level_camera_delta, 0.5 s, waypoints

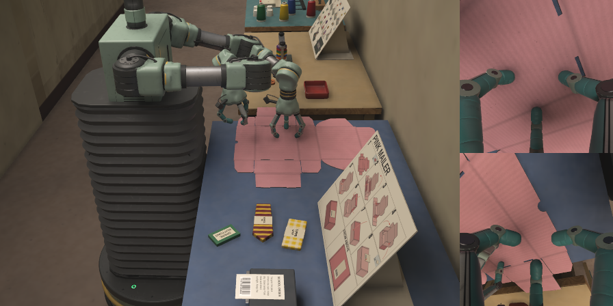R 4 903 1617, 18 98 -2, -44 10 89, 45, tips 0 -30 132, 26 15 132, -26 15 132. L 183 964 1633, 0 100 -1, 6 1 100, 67, tips 0 42 144, 36 -20 144, -36 -20 144. Base. Camera 980, -2 54 84, 100 4 0

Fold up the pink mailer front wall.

R498536517501500499500i500500500m500500500 L499518501500500500501t500500501i500500500m499500500 B500500500
